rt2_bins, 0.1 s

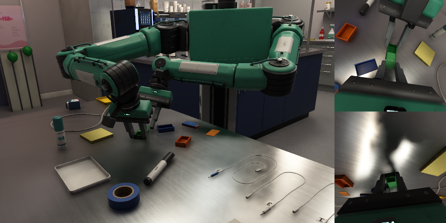R 495 -341 18, -43 10 -90, -24 -97 1, 30. L 422 -321 23, 60 -28 -75, -25 -96 16, 27. Camera 1216 -230 318, -95 -3 -30, -2 100 -4

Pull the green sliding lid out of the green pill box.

0 128 128 128 128 128 128 255 124 129 128 128 128 128 253
